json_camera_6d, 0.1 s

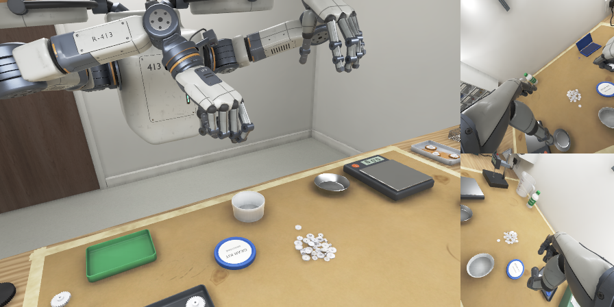R -11 -20 551, 6 90 43, 80 22 -56, 18, tips 17 24 106, 17 69 108, 6 44 74, -10 40 66, -22 39 60. L 179 -180 596, 6 90 42, -41 -36 84, 96, tips 15 12 123, 21 -106 124, 4 -106 125, -13 -107 122, -28 -104 102. Camera 444, -6 -90 -42
{"right": {"position": [-0.011, -0.020, 0.551], "rotation": [0.598, -0.372, 0.710, 0.799, 0.215, -0.561], "gripper": 0.018, "thumb": [0.017, 0.024, 0.106], "index": [0.017, 0.069, 0.108], "middle": [0.006, 0.044, 0.074], "ring": [-0.010, 0.040, 0.066], "little": [-0.022, 0.039, 0.060]}, "left": {"position": [0.179, -0.180, 0.596], "rotation": [-0.910, 0.224, -0.348, -0.409, -0.364, 0.837], "gripper": 0.096, "thumb": [0.015, 0.012, 0.123], "index": [0.021, -0.106, 0.124], "middle": [0.004, -0.106, 0.125], "ring": [-0.013, -0.107, 0.122], "little": [-0.028, -0.104, 0.102]}}

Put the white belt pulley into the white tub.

{"right": {"position": [0.019, 0.001, 0.567], "rotation": [0.466, -0.401, 0.789, 0.883, 0.149, -0.446], "gripper": 0.017, "thumb": [0.017, 0.023, 0.106], "index": [0.017, 0.067, 0.108], "middle": [0.006, 0.043, 0.075], "ring": [-0.010, 0.040, 0.066], "little": [-0.021, 0.039, 0.060]}, "left": {"position": [0.179, -0.180, 0.596], "rotation": [-0.910, 0.224, -0.348, -0.410, -0.364, 0.837], "gripper": 0.096, "thumb": [0.015, 0.012, 0.123], "index": [0.021, -0.106, 0.124], "middle": [0.004, -0.106, 0.125], "ring": [-0.013, -0.107, 0.122], "little": [-0.028, -0.104, 0.102]}}
